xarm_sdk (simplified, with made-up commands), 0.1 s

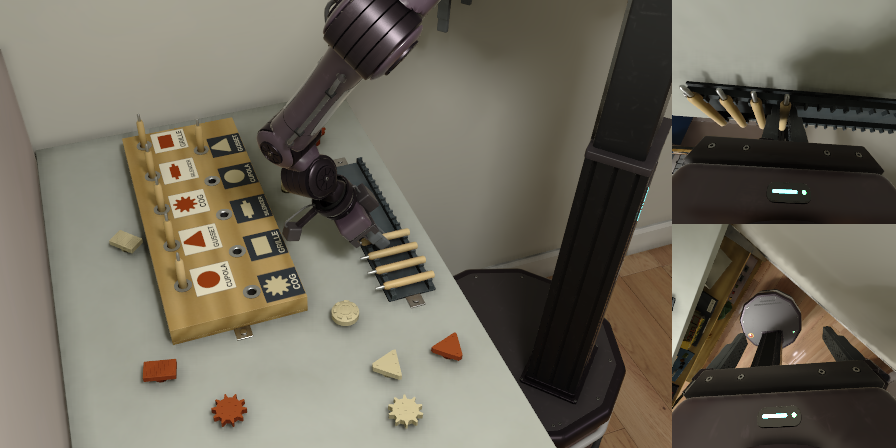R 278 -131 988, 0 0 -100, 0 -100 0, 110. L 197 352 823, -39 -42 -82, 73 -68 0, 11. Base. Camera -206 1250 1788, 34 -64 -69, -88 -48 0
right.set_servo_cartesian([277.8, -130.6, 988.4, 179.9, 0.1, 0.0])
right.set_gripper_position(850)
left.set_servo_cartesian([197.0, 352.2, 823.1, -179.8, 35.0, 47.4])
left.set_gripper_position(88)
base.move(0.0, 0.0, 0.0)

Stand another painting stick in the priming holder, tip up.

right.set_servo_cartesian([277.9, -130.6, 988.4, 180.0, 0.1, 0.0])
left.set_servo_cartesian([197.1, 352.4, 827.7, -179.8, 35.1, 47.4])
left.set_gripper_position(3)
